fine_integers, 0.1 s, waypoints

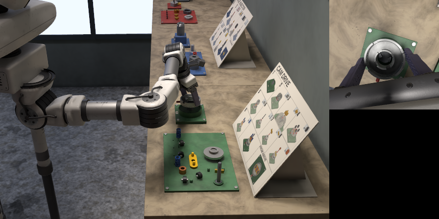R 628 456 961, 23 25 -94, 72 -70 -1, 82. Base. Camera 924 -1001 1734, -23 84 -49, 97 26 -1
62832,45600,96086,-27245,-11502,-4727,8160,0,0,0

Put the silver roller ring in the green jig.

62768,45609,95158,-27232,-11503,-4742,7362,41,37,3
